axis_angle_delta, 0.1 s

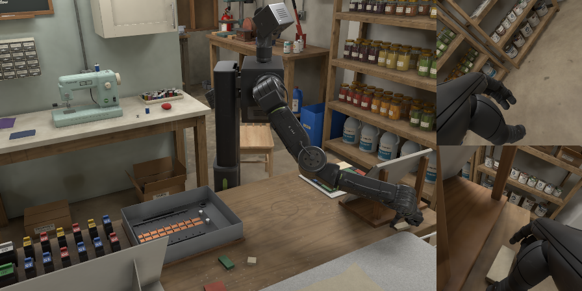R 538 -415 24, -15 31 -94, 90 44 0, 47, tips 13 -1 105, 12 80 105, 5 37 62, -8 34 56, -18 33 50. L 100 490 127, -1 0 -100, -97 -23 1, 32, tips 13 -17 104, 20 -61 105, 5 -62 105, -9 -34 55, -18 -33 50. Base. Camera 56 -1605 837, -12 91 -41, 99 11 -3

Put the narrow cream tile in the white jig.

right position: 0.0 0.1 -1.0; gripper: 4.2; thumb: 0.0 0.4 0.0; index: 0.1 -0.5 0.0; middle: 0.1 0.0 0.0; ring: 0.0 0.0 0.1; little: 0.1 0.0 0.0
left position: 0.0 0.0 0.0; gripper: 3.1; thumb: 0.0 0.0 0.0; index: 0.0 0.0 0.0; middle: 0.0 0.0 0.0; little: 0.0 0.0 0.0
base: 0.0 0.0 0.0
